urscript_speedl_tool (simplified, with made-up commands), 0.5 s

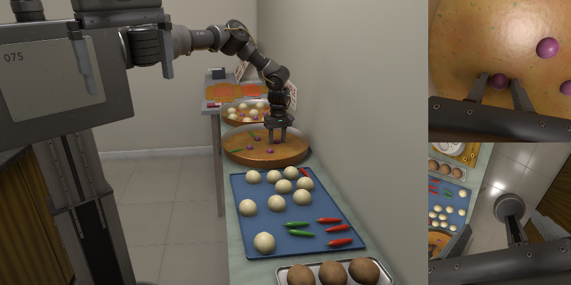R -130 91 436, 0 100 0, -81 0 -59, 110. L 241 558 1146, 0 100 0, -99 0 -17, 42. Base. Camera 578, -3 43 90, 100 6 0

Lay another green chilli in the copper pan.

right: speedl(in_tool([0.000, 0.000, 0.000, 0.00, 0.00, 0.00]), a=5)
right: rq_move(0)
left: speedl(in_tool([0.056, 0.014, -0.095, 0.00, 0.00, 0.09]), a=5)
left: rq_move(194)
set_base([0.000, 0.000, 0.000])
